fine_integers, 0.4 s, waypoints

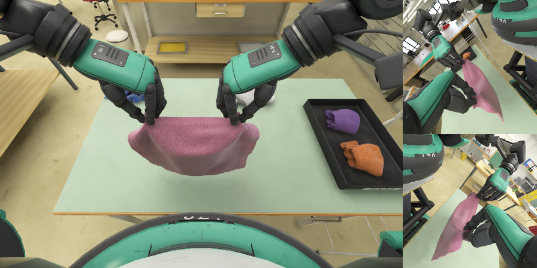R 292 -65 1124, -1 4 -100, 0 100 4, 0, tips 16 35 125, 22 49 125, 6 50 126, -13 46 122, -28 49 109. L 291 100 1125, 0 -5 -100, -1 100 -5, 0, tips 16 -35 125, 22 -50 126, 8 -49 125, -13 -47 121, -28 -49 109. Base. Head 0 54. Camera 92 0 1373, 54 0 -84, 0 -100 0
29172,-6520,112361,-58,-31341,-651,0,1561,3478,12484,2154,4923,12531,589,5023,12607,-1273,4650,12202,-2799,4935,10946,29149,10035,112521,-225,31399,-850,0,1588,-3484,12483,2151,-5034,12567,777,-4861,12497,-1277,-4740,12139,-2775,-4895,10877,0,0,0,1,9492

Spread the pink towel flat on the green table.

27134,-6517,112536,-38,-31300,-644,0,2092,7632,10209,1802,2650,11337,482,3777,11889,-1271,4729,12200,-2785,4972,10943,27095,9941,112733,-221,31454,-857,0,2038,-7640,10221,1832,-2566,11245,559,-3760,11853,-1276,-4782,12166,-2760,-4883,10872,1,1,-1,1,9490
